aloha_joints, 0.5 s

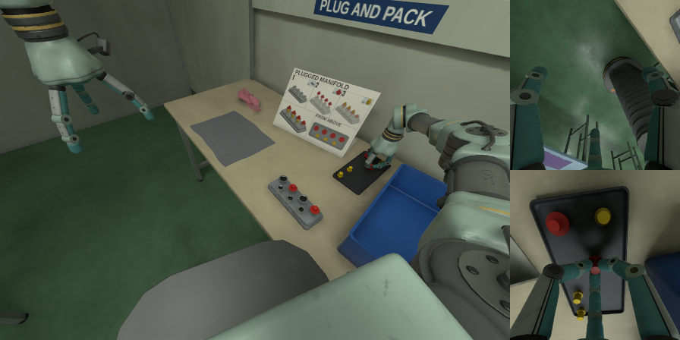R joints 77 69 -97 45 -104 86 -29, 432 -686 36, 0 0 -100, -94 34 0, 9, tips 0 -13 145, 12 7 145, -10 6 145. L joints 121 28 -99 81 -107 124 -79, 521 154 385, 0 0 -100, 0 -100 0, 142, tips 0 82 147, 71 -41 147, -71 -41 147. Torso joints 390. Base. Head -20 48. Camera 100 -30 603, 63 -23 -75, -34 -94 0
[2.108, 0.482, -1.723, 1.418, -1.872, 2.163, -1.387, 1.00, 0.000, 0.082, 0.147, 0.071, -0.041, 0.147, -0.071, -0.041, 0.147, 1.339, 1.197, -1.700, 0.792, -1.822, 1.496, -0.513, 0.07, 0.000, -0.013, 0.145, 0.012, 0.007, 0.145, -0.010, 0.006, 0.145, 0.390, 0.000, 0.000, 0.000, -0.348, 0.838]

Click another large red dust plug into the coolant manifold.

[2.107, 0.482, -1.724, 1.417, -1.872, 2.162, -1.387, 1.00, 0.000, 0.082, 0.147, 0.071, -0.041, 0.147, -0.071, -0.041, 0.147, 1.564, 1.347, -1.724, 1.223, -2.039, 1.696, -0.296, 0.00, 0.000, -0.003, 0.141, -0.001, 0.000, 0.137, 0.002, -0.001, 0.138, 0.390, 0.000, 0.000, 0.000, -0.348, 0.838]
